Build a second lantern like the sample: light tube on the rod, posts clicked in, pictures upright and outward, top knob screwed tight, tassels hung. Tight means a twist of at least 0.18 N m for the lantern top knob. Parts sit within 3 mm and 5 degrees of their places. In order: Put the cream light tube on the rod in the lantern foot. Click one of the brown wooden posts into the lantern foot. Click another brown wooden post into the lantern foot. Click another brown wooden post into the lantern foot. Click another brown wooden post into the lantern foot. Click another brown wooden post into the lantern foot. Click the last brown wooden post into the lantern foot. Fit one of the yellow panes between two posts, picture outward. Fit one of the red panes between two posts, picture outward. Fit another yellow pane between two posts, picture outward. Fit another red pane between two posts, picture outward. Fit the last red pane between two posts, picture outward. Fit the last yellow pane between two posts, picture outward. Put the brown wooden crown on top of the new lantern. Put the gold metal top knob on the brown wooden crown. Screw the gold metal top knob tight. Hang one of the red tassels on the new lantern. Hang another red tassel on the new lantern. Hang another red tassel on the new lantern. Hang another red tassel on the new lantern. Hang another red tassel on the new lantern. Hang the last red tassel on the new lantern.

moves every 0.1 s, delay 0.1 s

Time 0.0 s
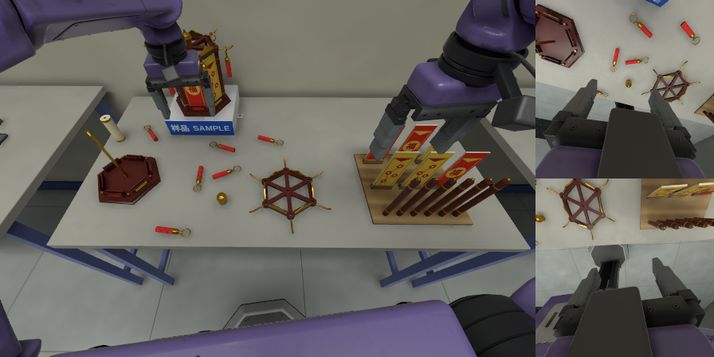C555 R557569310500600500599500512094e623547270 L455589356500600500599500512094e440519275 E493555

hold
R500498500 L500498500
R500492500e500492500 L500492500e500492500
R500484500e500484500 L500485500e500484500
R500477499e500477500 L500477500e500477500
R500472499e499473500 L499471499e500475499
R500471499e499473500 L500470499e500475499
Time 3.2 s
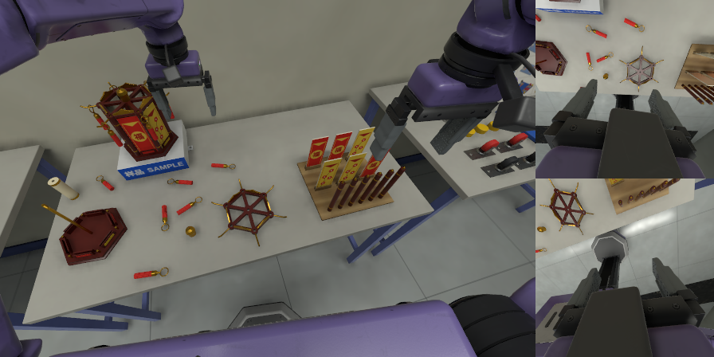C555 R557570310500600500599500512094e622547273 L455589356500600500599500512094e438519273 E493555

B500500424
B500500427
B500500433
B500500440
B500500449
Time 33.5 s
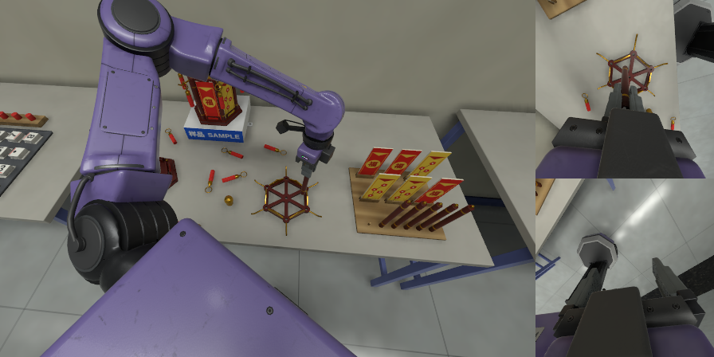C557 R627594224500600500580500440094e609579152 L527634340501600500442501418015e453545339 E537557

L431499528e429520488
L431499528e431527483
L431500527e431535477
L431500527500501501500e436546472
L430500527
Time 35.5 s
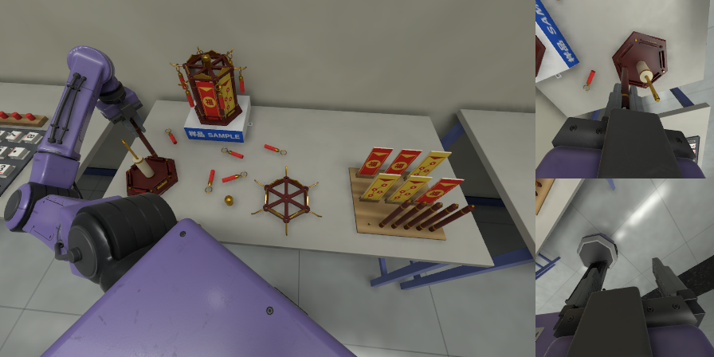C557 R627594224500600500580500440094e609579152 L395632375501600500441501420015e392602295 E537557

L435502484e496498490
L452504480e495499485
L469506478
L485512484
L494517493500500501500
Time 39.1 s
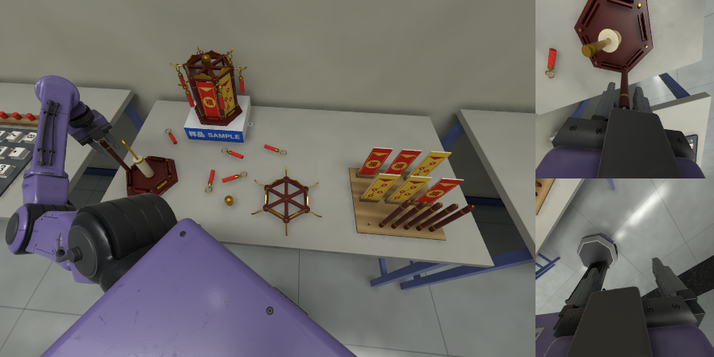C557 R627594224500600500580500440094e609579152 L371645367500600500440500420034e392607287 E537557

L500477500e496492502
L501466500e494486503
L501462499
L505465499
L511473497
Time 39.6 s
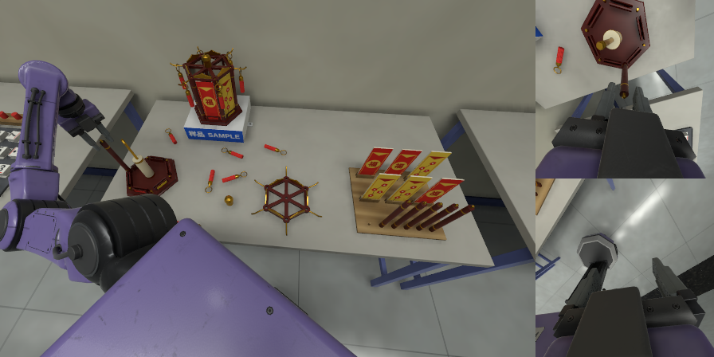C557 R627594224500600500580500440094e609579152 L371634366500600500440500420034e390602288 E537557

L523478495e491480490
L535479493e491480487
L546481491500500499500
L551484491
L546490492
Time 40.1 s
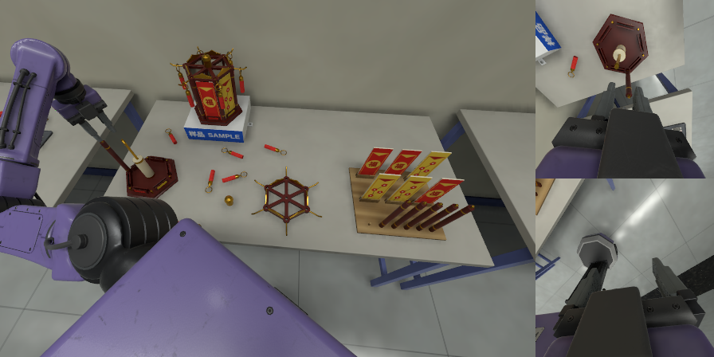C557 R627594224500600500580500440094e609579152 L386621364500600501440500420034e385592283 E537557

L535494495
L519498497
hold
hold
L500500500
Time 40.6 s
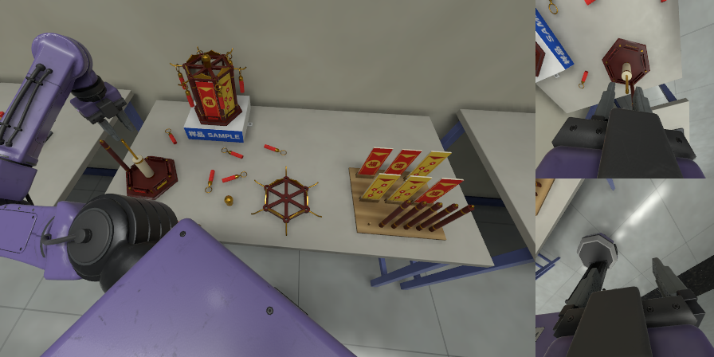C557 R627594224500600500580500440094e609579152 L398619362500600500440500420034e384590283 E537557

hold
hold
B500500494
B500500482
B500500469
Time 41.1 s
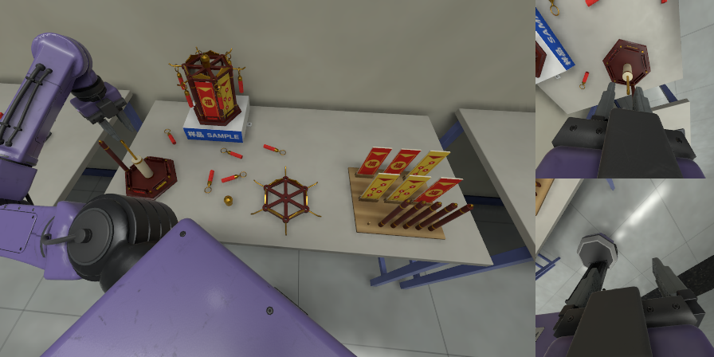C557 R627594224500600500580500440094e610579153 L398619362500600500440500420034e384590282 E537557

L502500500 B500500457
R501500498 B500500447
B500500438
L501499500 B500500432
B500500427
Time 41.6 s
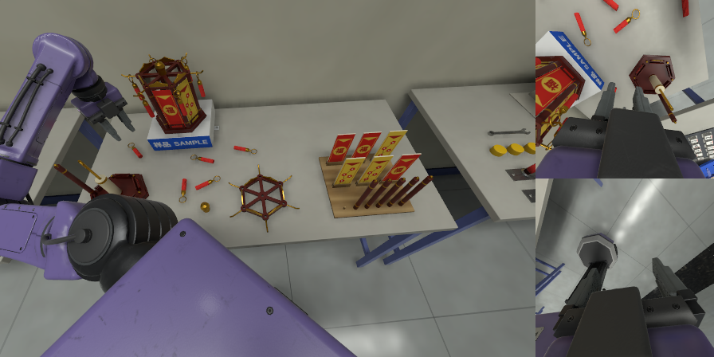C557 R627594224500600500580500440094e611579155 L398619362500600500440500420034e383590280 E537557

B500500424
B500500424
L500500500 B500500425
B500500429
B500500435
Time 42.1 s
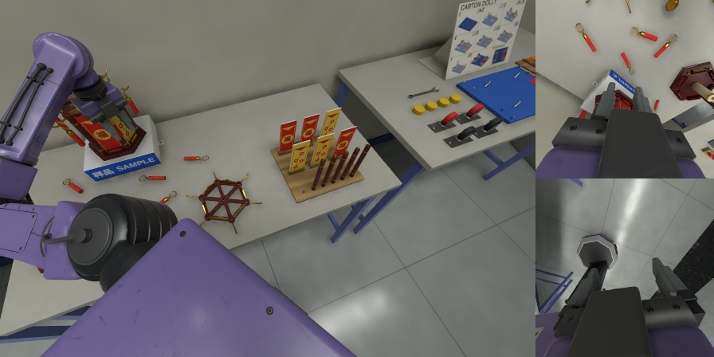C557 R627594224500600500580500440094e611579155 L398619362500600500440500420034e383590280 E537557

B500500443
B500500452
B500500462
L499500500 B500500474
R499500501 B500500487
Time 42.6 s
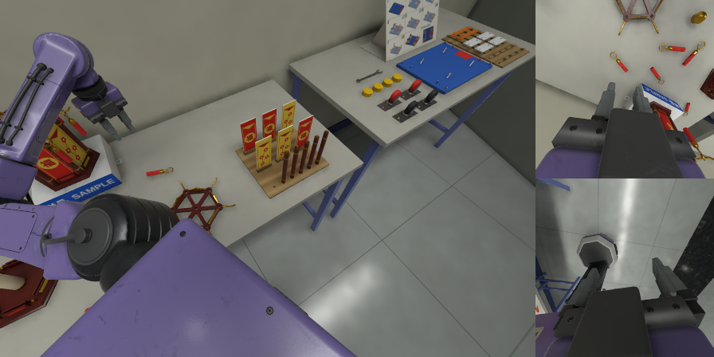C557 R627594224500600500580500440094e609579153 L398619362500600500440500420034e384590282 E537557

R499500502 L498500499 B505500497
B516500501
B531500501
B545500501
B553500500
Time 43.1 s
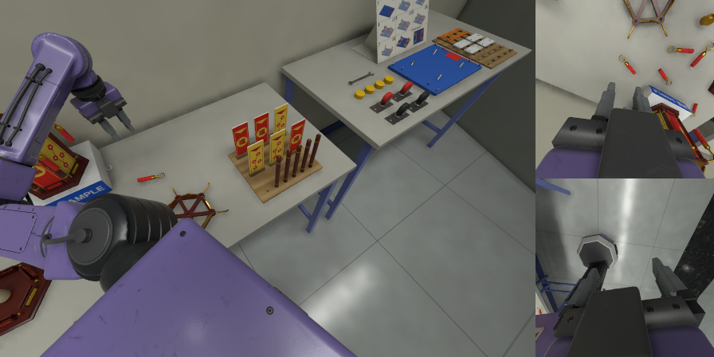C557 R627594225501600501580500440094e609579152 L398619362501600501440501420034e385590282 E537557

B556500500
B553500500
B545500500
B532500500
B517500500
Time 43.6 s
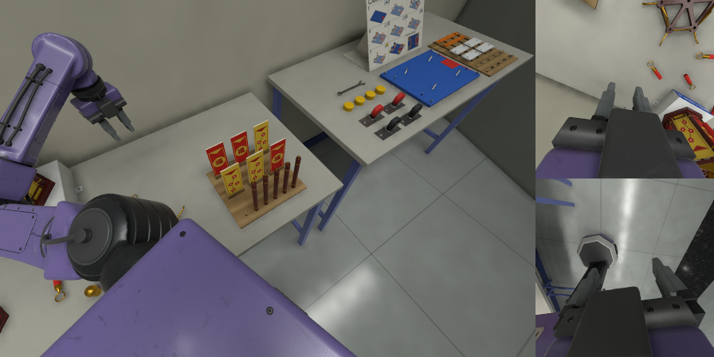C557 R626594224500600500580500440094e608579151 L397619361500600500440500420034e384589282 E537557

B505500503
L497499496 B499500511
B499500523
B500500534
L500501502 B500500544
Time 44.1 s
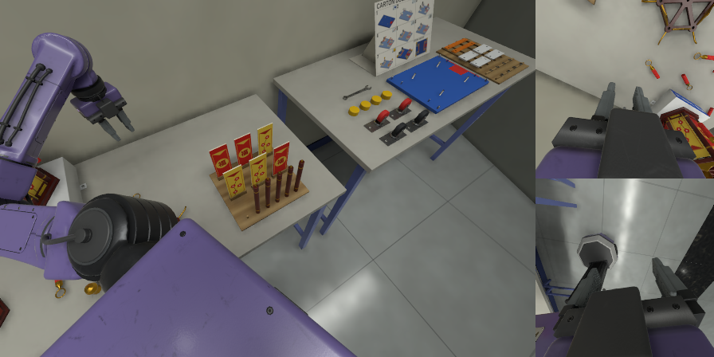C557 R627594224500600501580500440094e609579153 L398619362500600500440501420034e385590284 E537557

R501501503 B500500553
R500500501 B500500561
L498500498 B500500567
R499499500 B500500573
L500500500 B500500577
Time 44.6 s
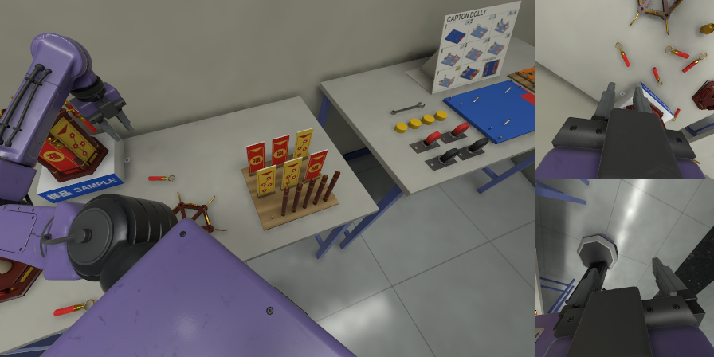C557 R627594225500600500580500440094e608579150 L397619362500600500440500420034e386590286 E537557

L500500500 B500500578
B500500578
B500500578
B500500576
R500500500 B500500571
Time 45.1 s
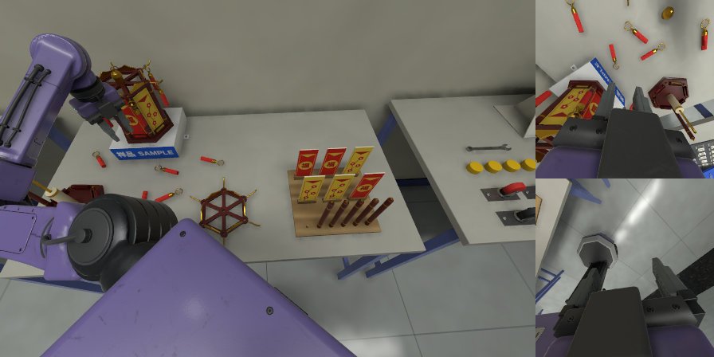C557 R627594225500600500580500440094e607579149 L397619361500600500440500420034e386590285 E537557

B500500564
L501499500 B500500557
B500500549
R500500499 B500500540
L501500500 B500500529
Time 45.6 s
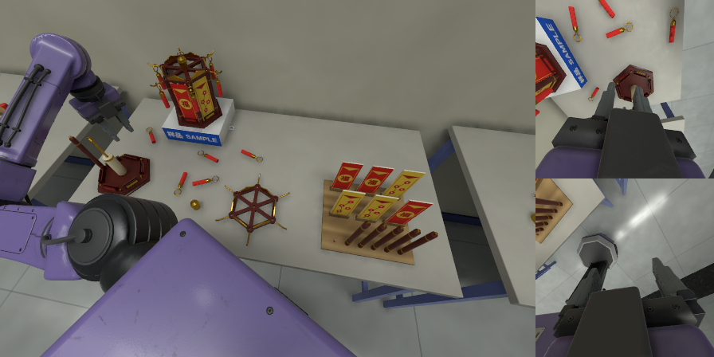C557 R627594225500600500580500440094e608579151 L397619361501600500440500420034e386590284 E537557

L501500501 B500500518
R501500499
R501500498 L502500501
hold
hold
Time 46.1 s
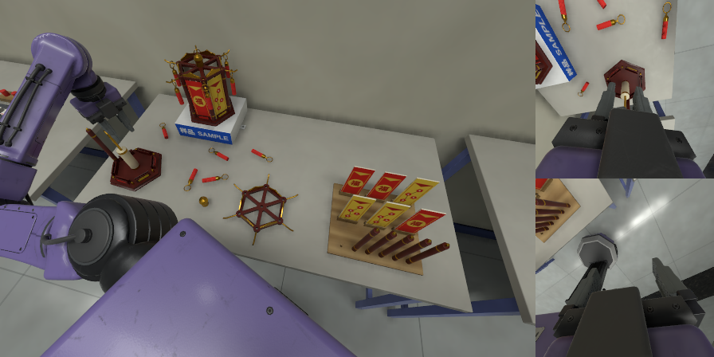C557 R627594224500600500580500440094e609579152 L398619362500600500440500420034e384590283 E537557

hold
hold
L514499499500500500503
L530499497
L548498495500501500500
L558498493
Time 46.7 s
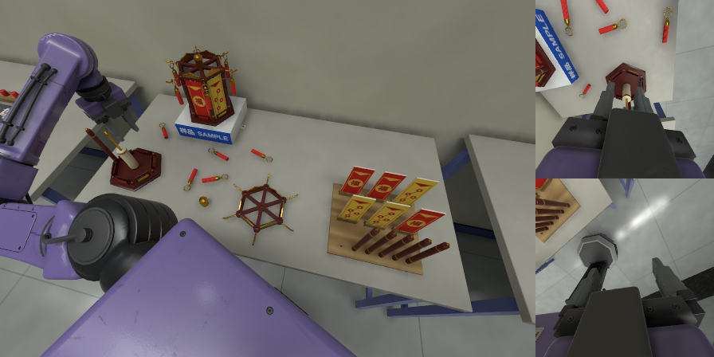C557 R627594224500600500580500440094e609579152 L405619361500600500440500420037e385588284 E537557

L566498492500501500500
L570498491500501500500
L572498489500502499500
L572499488
L572499487
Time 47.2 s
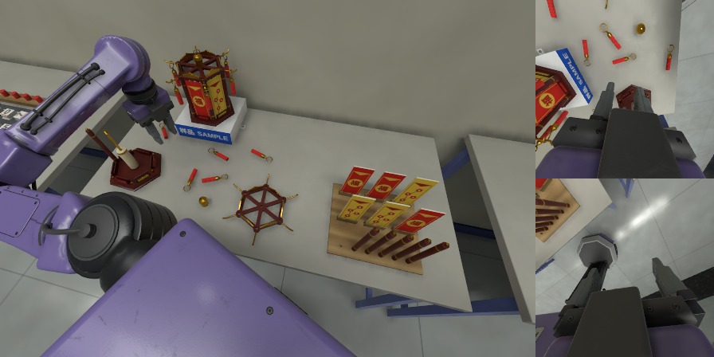C557 R627594224500600500580500440094e609579152 L433618358500600501438500421037e385583291 E537557

L572499486500501500500
L571500484
L571501483499502499500
L571501481
L570501480500502499500
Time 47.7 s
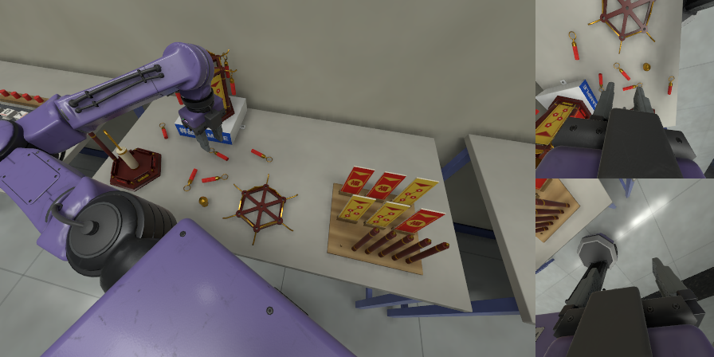C557 R627594224500600500580500440094e609579152 L466618351499600500437500422037e393576311 E537557

L570501478
L569502477
L569503475500501499500
L568503474
L567504472500502499500
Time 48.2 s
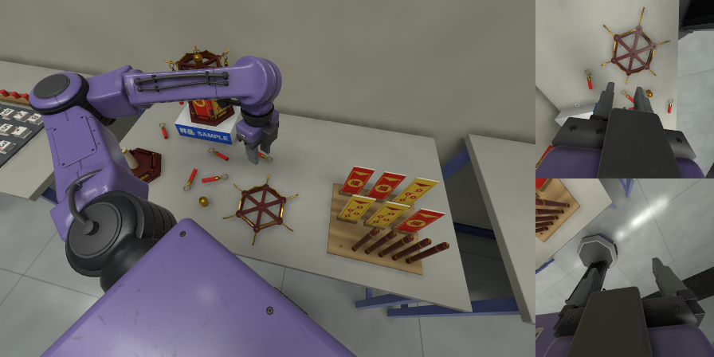C557 R627594224500600500580500440094e609579152 L498619340499600500435500424037e415569334 E537557

L566504470e569489524
L566505467e571492518
L565506465500501499500e573493511
L563507463500502499500e573495504
L562508462e571498498
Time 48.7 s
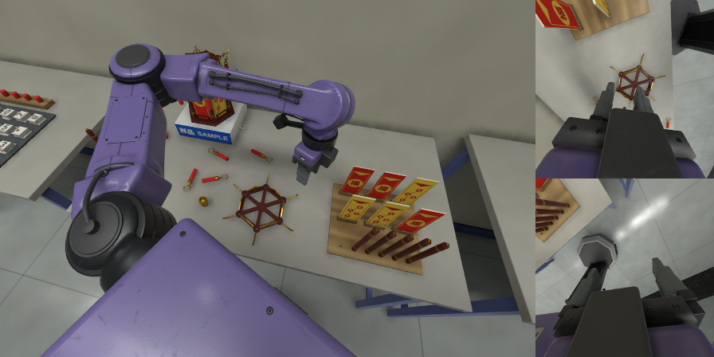C557 R627594224500600500580500440094e609579152 L529622326499600500434499425037e448564344 E537557

L560509459e569501492
L558510457500501499500e568504486
L553513457
L548514459500502499500
L538512467e542507481
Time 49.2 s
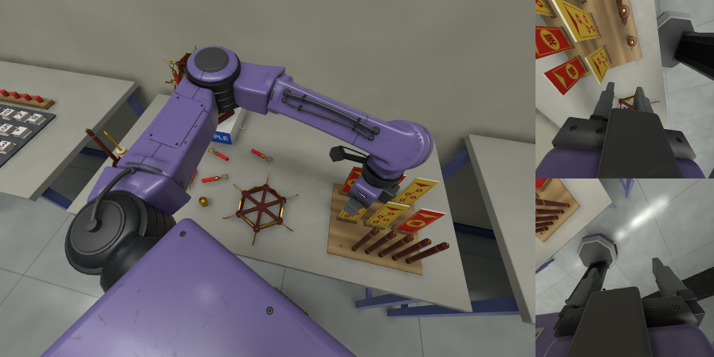C557 R627594224500600500580500440094e609579152 L556627307499600500432499426037e480564340 E537557

L527509476
L515504487500500498500
hold
hold
L500500500
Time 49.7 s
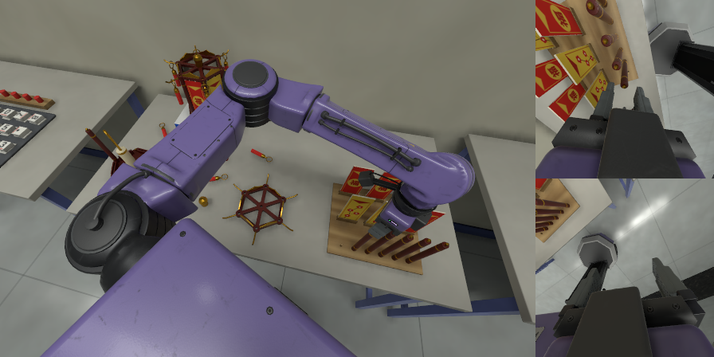C557 R627594224500600500580500440094e609579153 L568631297499600500431500427037e493566334 E537557

hold
L501502500
L501510500
L501520500
L500528500e503519500
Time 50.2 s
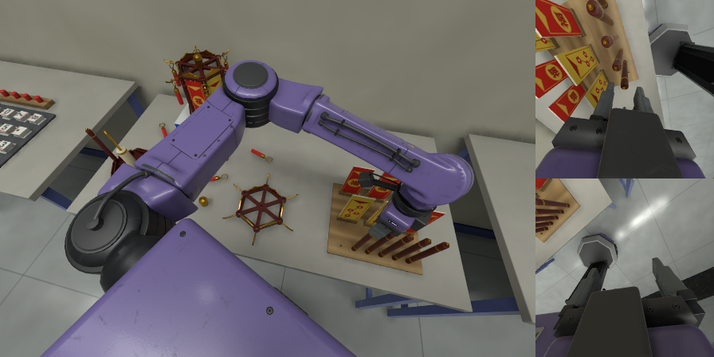C557 R627594224500600500580500440094e609579153 L568632297500600500431500427037e493566334 E537557

L500532500
L500530500
L500524500
L500514500
L500506500500500500463
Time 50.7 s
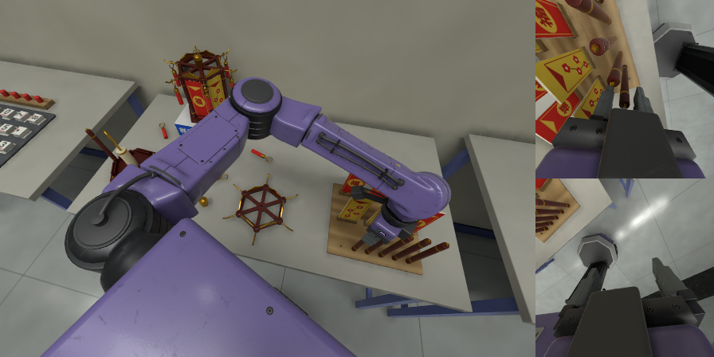C557 R627594224500600500580500440094e609579152 L568645296500600500431500427037e495574334 E537557

hold
hold
hold
L500498500
L500490500
L498481501e495491503
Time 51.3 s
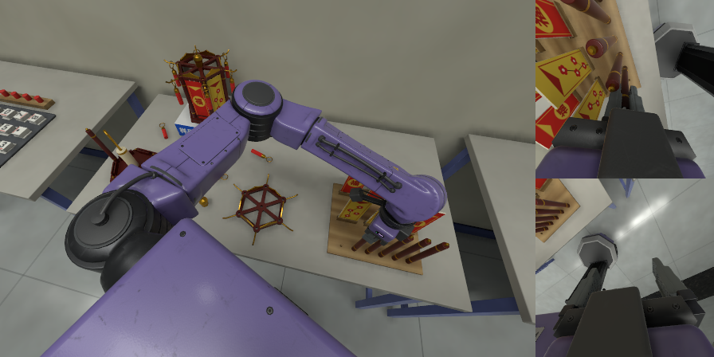C557 R627594224500600500580500440094e609579152 L568647296500600500431500427015e495575334 E537557

L492480506e490491506
L483486512e481492511
L469490521e468493517
L457491529e455494521
L448492536e443495522
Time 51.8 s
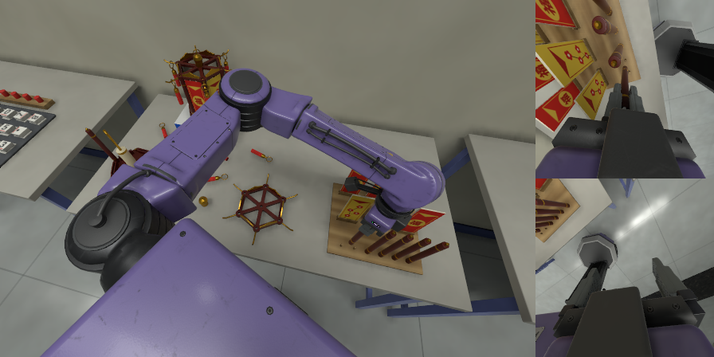C557 R627594224500600500580500440094e609579153 L562639301500600500431500427015e488571338 E537557

L443493539e435495519
L440495541e430497514
L440496541500501501500e427500508
L439498541e427503501
L439499541e429504494
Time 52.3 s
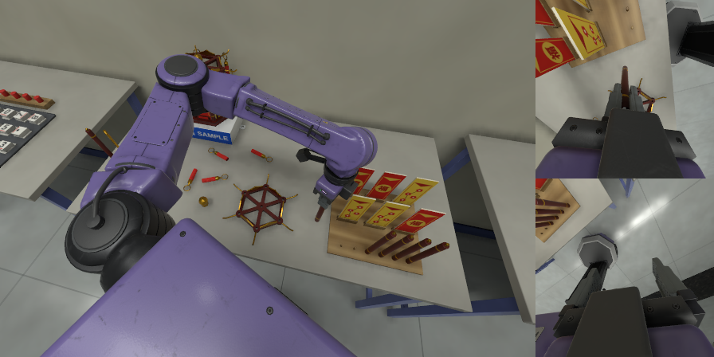C557 R627594224500600500580500440094e609579152 L537636318501600500431500427015e458569345 E537557

L438499539e430505487
L437499537e430507481
L436499534
L434499533
L433499530
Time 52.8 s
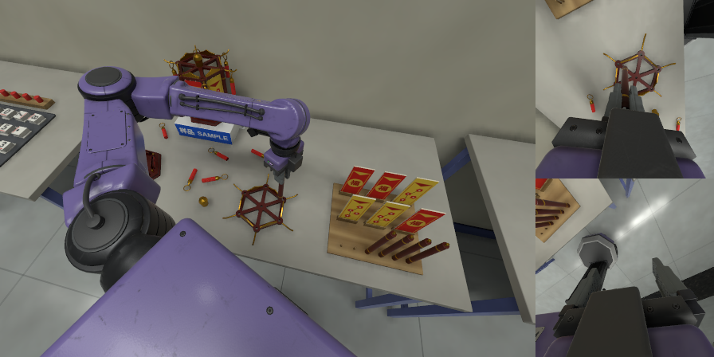C557 R627594224500600500580500440094e609579152 L508636336501600500431500428015e424572339 E537557

L432499528500501501500
L431499526
L430499523
L429498521
L429498518
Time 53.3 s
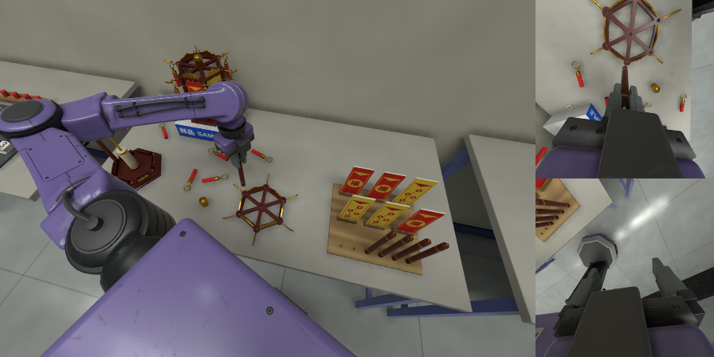C557 R627594224500600500580500440094e609579152 L476635349501600500430500428015e398575318 E537557

L428499516
L428499514500501501500
L427499512e483505454
L427499510
L426500509
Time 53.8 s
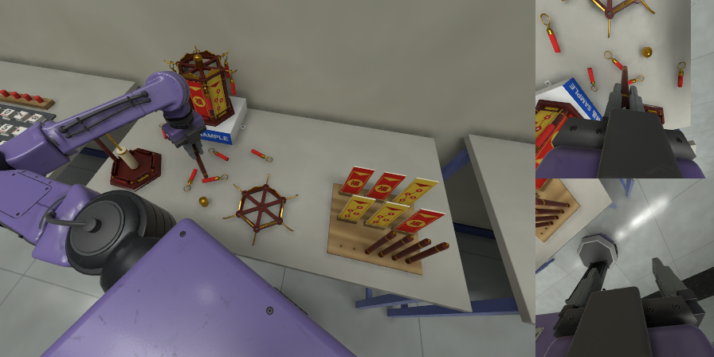C557 R627594224500600500580500440094e609579152 L443634356501600500430500429015e386580295 E537557

L426499508
L426499506
L427500505
L427500504
L427500503e501512489
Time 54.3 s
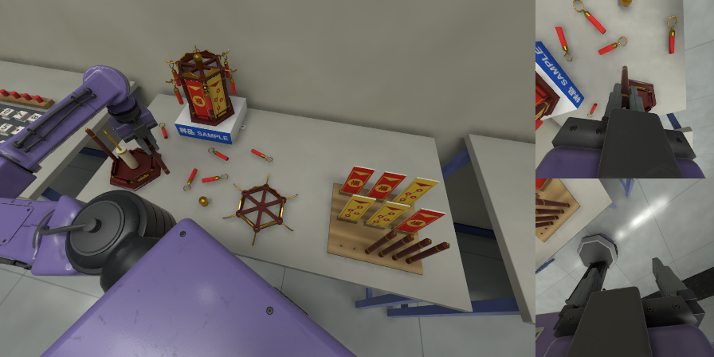C557 R627594224500600500580500440094e609579152 L409634359501600500430500429015e383582280 E537557

L426499502500501501500
L427500501
L431500500
L437500500
L450500500
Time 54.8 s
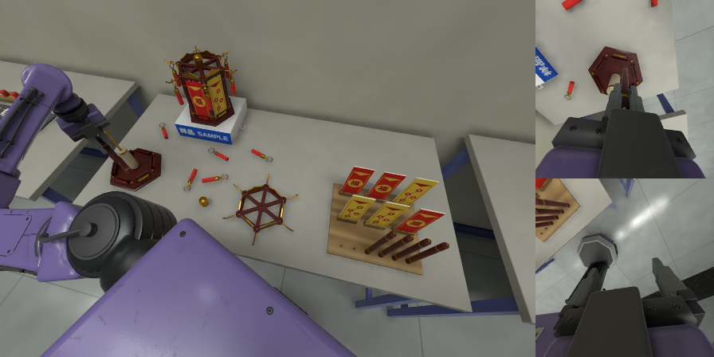C557 R627594224500600500580500440094e609579152 L375634360501600499429500430015e383587277 E537557

L462503500
L478510501
L489516501e502509503
L496513501e502509500
L499506500
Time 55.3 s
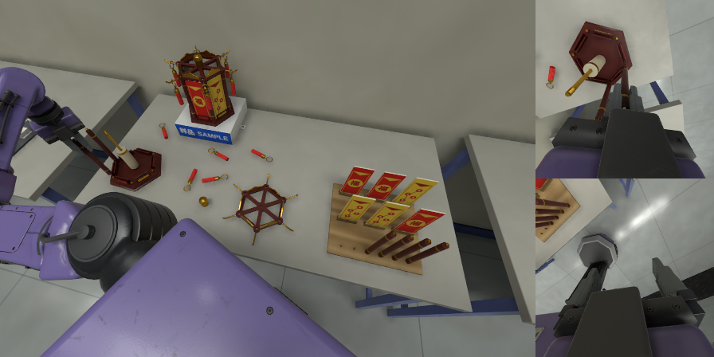C557 R627594224500600500580500440094e609579152 L359637360500600500429500430015e384588280 E537557

hold
hold
hold
L500500500
L500502499
L500506498501500500500
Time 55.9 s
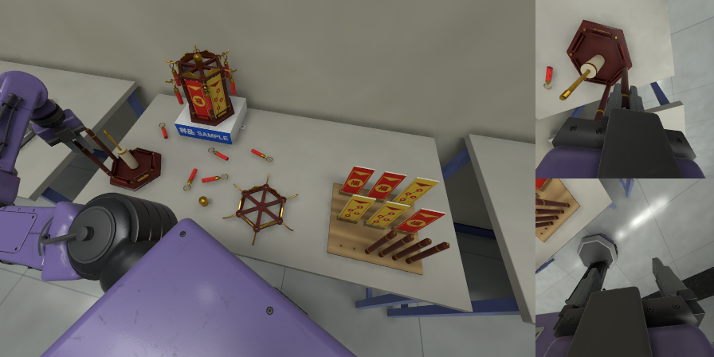C557 R627594224500600500580500440094e609579152 L359638360500600500429500430015e384589280 E537557

L500508498
L500509499
L500509500
L500511500
L500513500
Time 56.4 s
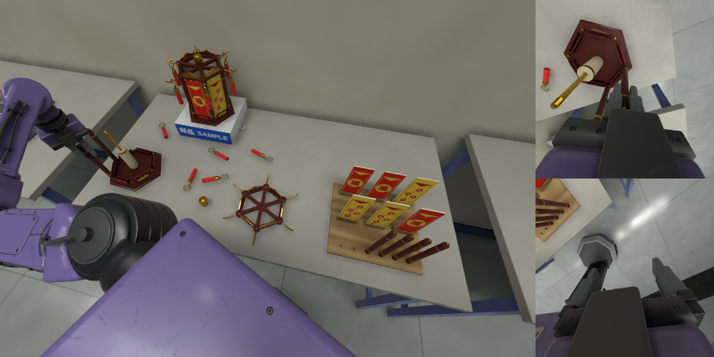C557 R627594224500600500580500440094e609579152 L359642360500600501429500430015e384591279 E537557

L500514500
L500511500
hold
L499507500
L499501500
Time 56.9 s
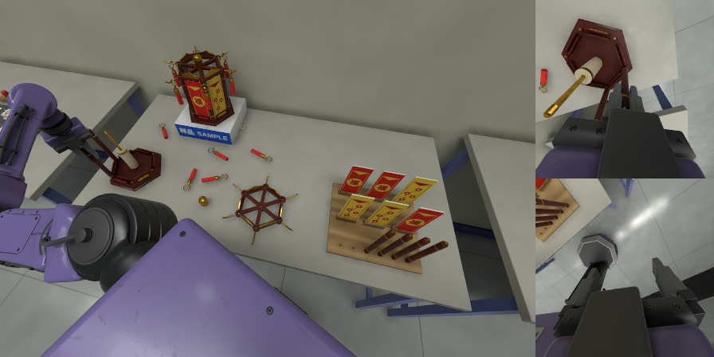C557 R627594224500600501580501440094e608579153 L358645360499600501429500430015e384592281 E537557

L499497500
hold
hold
hold
L501499500
L501500500500500499519
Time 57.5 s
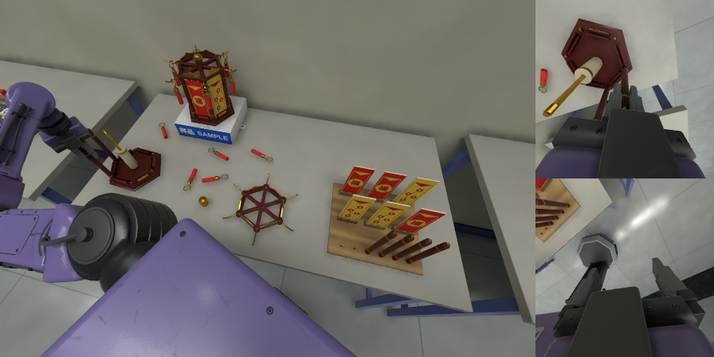C557 R627594224500600500580500440094e609579152 L359645359500600500429500430015e385591279 E537557

hold
L500501500
hold
L500499500
L500488500e500499500
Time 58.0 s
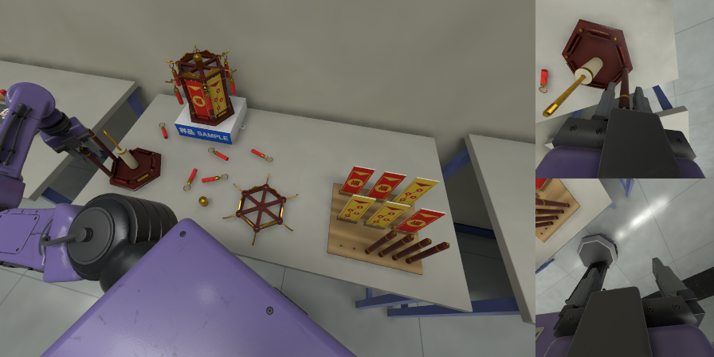C557 R627594224500600500580500440094e609579152 L359645360501600500429501430034e384591279 E537557

L500475499e499495500
L500465499
L501461500500500500503
L505465501
L511471502
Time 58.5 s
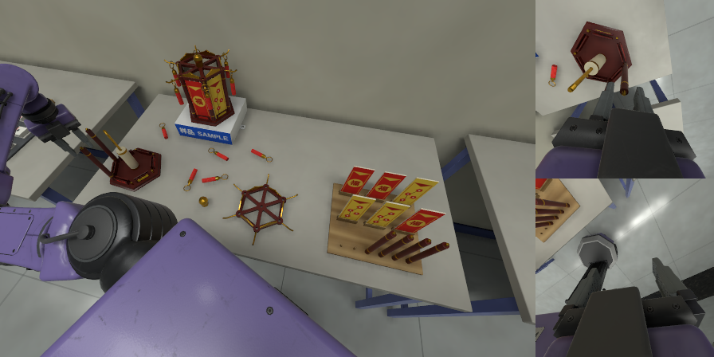C557 R627594224500600500580500440094e609579152 L359632359500600501429501430037e384588279 E537557

L526477504
L542480507
L557485506
L567490504e499491500
L572496500500499500500e499492499
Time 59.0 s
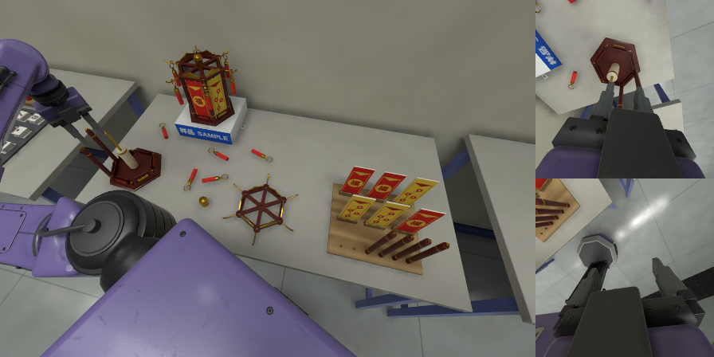C557 R627594224500600500580500440094e609579152 L376622362500600501429501430037e383581279 E537557

L573499497e500494503
L573501494
L573501493
L574503492499500499500
L574502492
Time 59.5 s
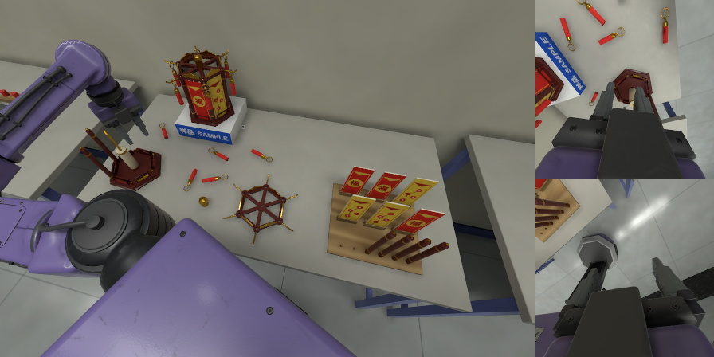C557 R627594224500600500580500440094e609579152 L410621360499600501429500429037e383578280 E537557

L573502491
L573502490500499499500
L573503489
L573503488
L572503487
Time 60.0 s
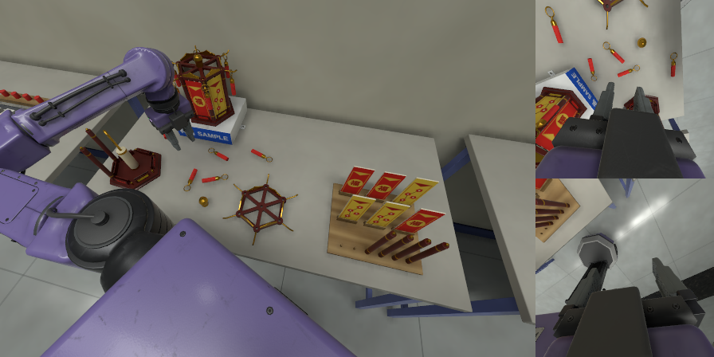C557 R627594224500600500580500440094e609579152 L444623355499600500430500429037e385574294 E537557

L572503486
L572503486
L572503485
L572502484
L571502481500499499500
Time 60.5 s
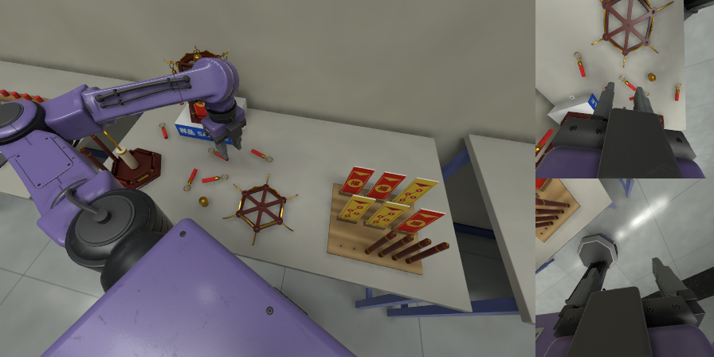C557 R627594224500600500580500440094e609579152 L478624349499600500430500429037e397573317 E537557

L570502477
L568503472
L567502469e562501536
L566502466e566502529
L565501465e569501523
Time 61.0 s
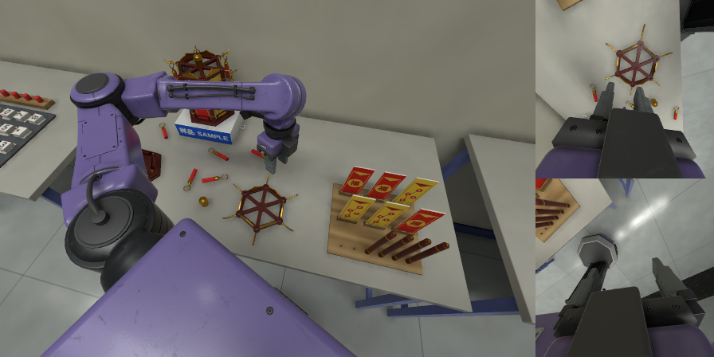C557 R627594224500600500580500440094e609579152 L510625337499600500431500428037e423574338 E537557

L564501464e571499516
L564501463e571498510
L564501463500499499500e572498503
L563501462e571497496
L563502462e571497489
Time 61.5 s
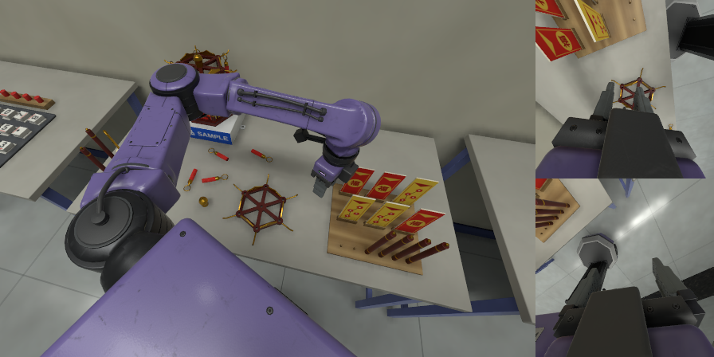C557 R627594224500600500580500440094e609579152 L542626318499600500431499427037e464573345 E537557

L563502461e569499483
L562502461e568499476
L558505462e562503472
L552509465e553506471
L541511472
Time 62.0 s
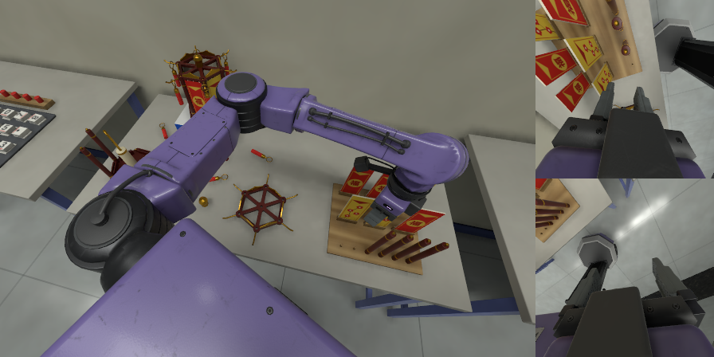C557 R627594224500600500580500440094e609579152 L567628301499600500431499427037e489573337 E537557

L529511480
L516507489500499499500
hold
hold
hold
